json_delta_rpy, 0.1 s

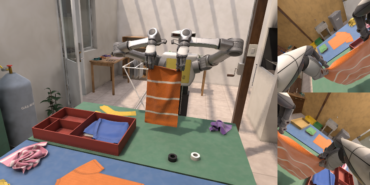R 593 -136 1307, 0 0 -100, 100 1 0, 0, tips 17 41 135, 26 55 136, 9 55 138, -11 51 132. L 592 50 1308, 0 0 -100, -100 0 0, 0, tips 17 -39 134, 26 -54 136, 2 -52 135, -11 -50 131. Base. Camera 1873 161 1595, -90 -27 -34, -29 96 2

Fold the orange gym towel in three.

{"right": {"position": {"x": 1.1, "y": -0.1, "z": -0.5}}, "left": {"position": {"x": 1.0, "y": 0.0, "z": -0.5}}, "base": {"forward": -12.9, "left": 0.0, "turn_left": 0.0}}
